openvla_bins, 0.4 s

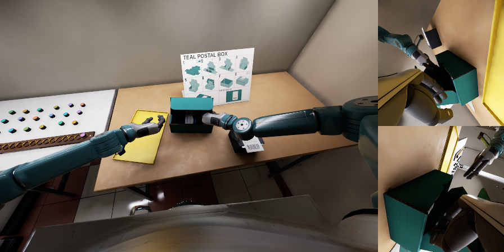R 96 -69 636, 0 -48 88, -100 -1 0, 0, tips 15 29 123, 20 40 122, 5 40 121. L -154 -31 575, 2 -52 85, -100 -2 2, 21, tips 15 -29 125, 21 -65 126, 4 -65 125. Base. Head -6 54. Camera 1418, 0 -59 -81

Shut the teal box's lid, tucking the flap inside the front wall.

128 128 128 128 128 128 0 128 128 128 128 128 128 128 128 128 129 118 117 119 123 116 84 128 134 128 128 122 128 128 121 128 128 128 128 128 128
